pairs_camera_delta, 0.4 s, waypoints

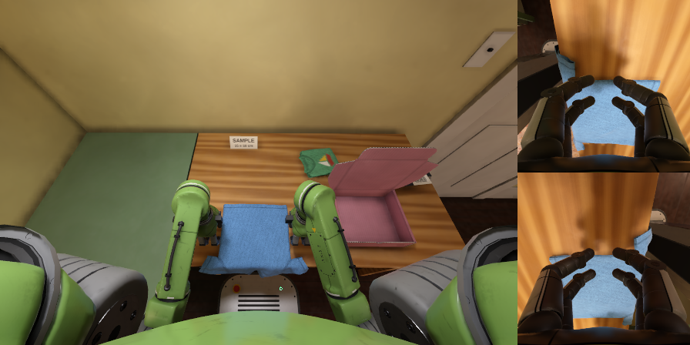R 132 202 666, 1 55 84, -1 84 -55, 25, tips 18 -21 146, 18 21 146, -18 21 147, -18 -21 146. L -155 202 664, 0 55 84, 0 -84 55, 26, tips 18 21 146, 18 -21 147, -18 -21 147, -18 21 147. Base. Head 0 57. Camera 752, 0 -54 -84

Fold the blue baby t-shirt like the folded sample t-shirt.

R: position x=-39 y=-59 z=+75 rotation rx=+0.5 ry=-0.2 rz=+0.1 grip=-1 thumb thumb_x=+0 thumb_y=+0 thumb_z=+0 index index_x=+0 index_y=+0 index_z=+0 middle middle_x=+0 middle_y=+1 middle_z=+0 ring ring_x=+0 ring_y=-1 ring_z=+0 | L: position x=+35 y=-64 z=+78 rotation rx=+0.5 ry=+0.1 rz=-0.1 grip=+1 thumb thumb_x=+0 thumb_y=+0 thumb_z=+0 index index_x=+0 index_y=+0 index_z=+0 middle middle_x=+0 middle_y=+0 middle_z=+0 ring ring_x=+0 ring_y=+0 ring_z=+0 | base forward=+0 left=+0 turn_left=+0.0 | head pan=+0.1 tilt=+0.0
